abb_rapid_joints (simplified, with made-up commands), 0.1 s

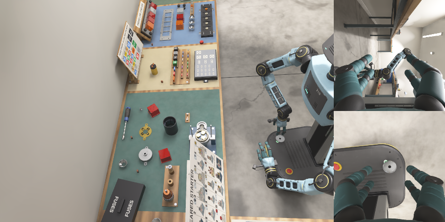R joints 46 32 -130 105 -158 56 27, 152 -141 406, 0 0 -100, -9 -100 0, 70, tips 19 -43 131, 19 43 131, -19 43 131, -19 -43 131. L joints 50 53 -105 82 11 62 -147, 371 103 646, 1 -100 0, 0 0 100, 70, tips 19 43 131, 19 -43 131, -19 -43 131, -19 43 131. Torso joints 515. Base. Camera 779 821 2124, 7 -60 -80, -98 9 -16
T_ROB_R: MoveAbsJ [45.7,32.0,-130.3,105.2,-158.1,55.6,27.5], v10, fine, tool0;
T_ROB_R: g_MoveTo 69.5;
T_ROB_R: Set_thumb [18.6,-42.7,131.2];
T_ROB_R: Set_index [18.6,43.0,131.3];
T_ROB_R: Set_middle [-18.6,42.6,131.3];
T_ROB_R: Set_ring [-18.6,-43.0,131.1];
T_ROB_L: MoveAbsJ [50.4,53.2,-105.1,82.1,10.6,62.3,-147.0], v10, fine, tool0;
T_ROB_L: g_MoveTo 69.7;
T_ROB_L: Set_thumb [18.5,43.1,131.4];
T_ROB_L: Set_index [18.6,-42.8,131.2];
T_ROB_L: Set_middle [-18.6,-42.7,131.0];
T_ROB_L: Set_ring [-18.6,43.0,131.1];
Set_torso [515.1];
Set_base [0.0,0.0,0.0];

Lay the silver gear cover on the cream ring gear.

T_ROB_R: MoveAbsJ [37.1,26.3,-131.3,91.4,-163.7,49.9,26.7], v600, fine, tool0;
T_ROB_R: Set_thumb [18.6,-42.9,131.2];
T_ROB_R: Set_index [18.6,43.2,131.6];
T_ROB_R: Set_ring [-18.6,-42.6,131.6];
T_ROB_L: MoveAbsJ [50.3,53.1,-105.1,82.0,10.6,62.4,-147.0], v10, fine, tool0;
T_ROB_L: g_MoveTo 69.6;
T_ROB_L: Set_thumb [18.5,43.2,131.4];
T_ROB_L: Set_index [18.6,-43.1,131.2];
T_ROB_L: Set_middle [-18.6,-43.0,131.0];
T_ROB_L: Set_ring [-18.6,43.2,131.1];
Set_base [0.1,0.0,0.0];
